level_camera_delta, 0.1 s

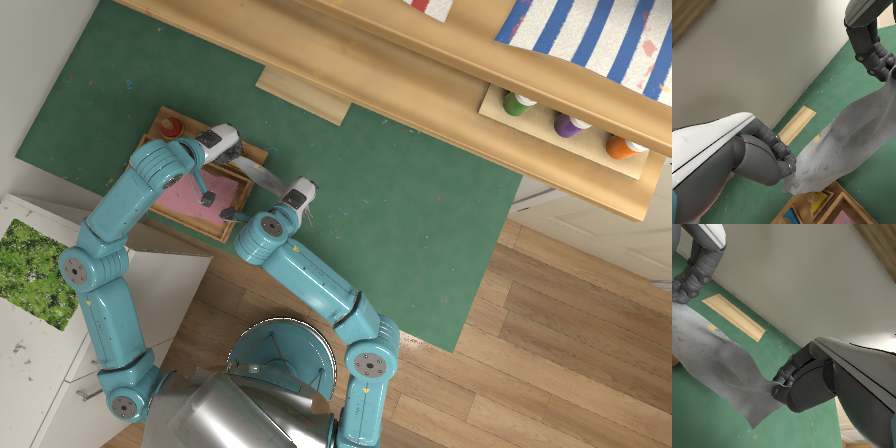R -74 844 142, 0 100 0, 57 0 82, 0, tips 16 41 122, 22 55 125, 4 55 124. L -224 843 247, 0 100 0, -57 0 -82, 0, tips 15 -43 123, 21 -51 125, 4 -52 126. Base. Camera 1932, 0 99 11, 100 0 0

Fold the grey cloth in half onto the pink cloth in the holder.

R499499500500500500500t501512495i499489496m500496498 L499500500500500500500t502487495i499510495m501506497 B507552553
